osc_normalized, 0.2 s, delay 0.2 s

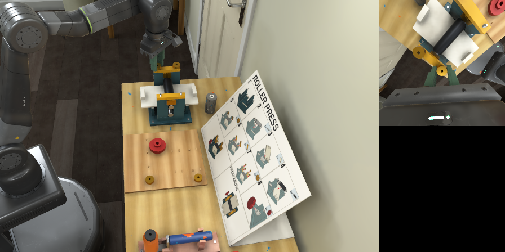R 616 -20 150, 0 0 -100, -92 -40 0, 25. Base. Camera 198 -833 937, 37 52 -77, 85 -52 5

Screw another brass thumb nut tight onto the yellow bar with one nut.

[-0.003, 0.003, 0.000, -0.001, 0.000, -0.654, 1.00, 0.000, 0.000, 0.000]
